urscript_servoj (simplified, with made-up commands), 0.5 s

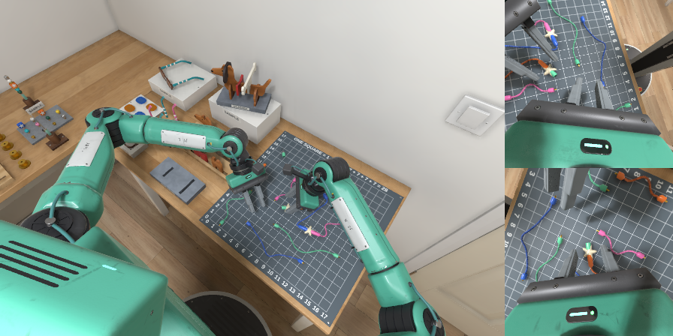R joints 60 17 -65 89 -97 90 -61, 546 39 846, -25 35 -90, 81 58 1, 46. L joints 67 50 -79 114 -76 66 -57, 466 108 870, -23 -57 -79, -92 38 0, 26. Torso joints 590. Base. Camera 183 -135 1637, 41 37 -83, 63 -77 -3
right: servoj([1.0506, 0.2973, -1.1419, 1.5567, -1.6945, 1.5730, -1.0610])
right: rq_move(149)
left: servoj([1.1687, 0.8716, -1.3813, 1.9838, -1.3185, 1.1584, -0.9937])
left: rq_move(195)
set_torso([0.590])
set_base([0.000, 0.000, 0.0000])

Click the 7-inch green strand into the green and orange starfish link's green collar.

right: servoj([1.0633, 0.2874, -1.1614, 1.5647, -1.7204, 1.5820, -1.0364])
left: servoj([1.1356, 0.8502, -1.3543, 1.8968, -1.1274, 1.3895, -1.4072])
